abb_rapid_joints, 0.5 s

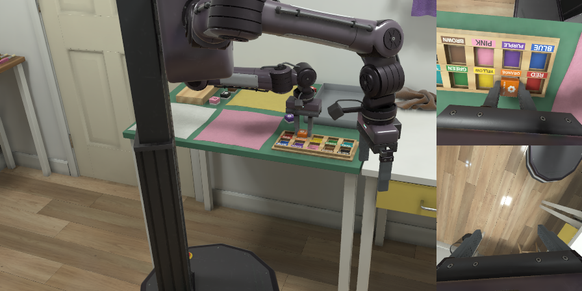R joints -10 111 -4 106 -70 16 110, 386 -479 265, 0 0 -100, 0 100 0, 110. L joints -10 7 -23 106 28 -95 57, 376 143 34, 0 0 -100, -88 48 0, 32. Torso joints 792. Base. Camera 32 -1375 862, 3 87 -49, 99 -7 -7
T_ROB_R: MoveAbsJ [-10.0,111.4,-4.2,106.0,-69.8,16.2,110.0], vmax, fine, tool0;
T_ROB_R: g_MoveTo 110.0;
T_ROB_L: MoveAbsJ [-9.8,6.9,-22.9,106.0,28.1,-94.6,57.4], vmax, fine, tool0;
T_ROB_L: g_MoveTo 32.3;
Set_torso [792.4];
Set_base [0.0,0.0,0.0];

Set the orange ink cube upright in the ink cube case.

T_ROB_R: MoveAbsJ [-10.1,111.5,-4.1,106.0,-69.8,16.3,110.1], vmax, fine, tool0;
T_ROB_L: MoveAbsJ [-10.1,6.6,-22.6,105.7,28.0,-93.9,57.1], vmax, fine, tool0;
T_ROB_L: g_MoveTo 47.4;
Set_base [-0.1,0.0,0.0];
